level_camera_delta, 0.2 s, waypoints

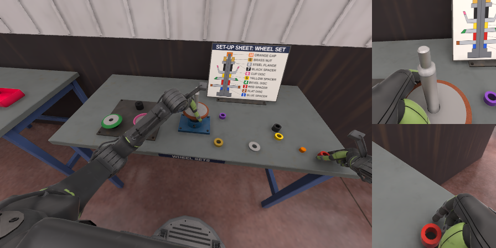R 598 524 291, -16 86 47, 95 0 32, 33, tips 15 14 124, 15 79 125, 6 43 74, -10 40 66, -21 39 60. L 48 439 484, 50 86 13, 23 1 -97, 96, tips 15 20 119, 21 -114 120, 4 -114 122, -13 -108 121, -28 -104 102. Base. Camera 1342, 0 74 67, 100 0 0

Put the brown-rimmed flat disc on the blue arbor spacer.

R500500500500500500498t500503500i500497500m500500500r500500500l500500500 L500499499500500500500t497489503i496515505m503508501r501506502l500500500 B500500500
